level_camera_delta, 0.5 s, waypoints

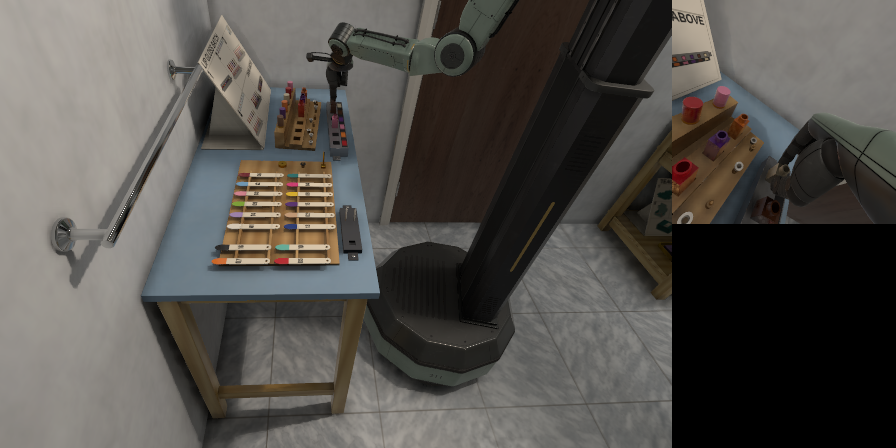R 26 588 1259, 2 100 1, -1 -1 100, 7, tips 20 37 149, 21 73 150, 8 54 76, -13 52 68. Base. Camera 1415, 4 69 72, 100 -6 0

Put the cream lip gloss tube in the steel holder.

R499480498500500500504t500497500i500503500m500499500r500500500 B500500500
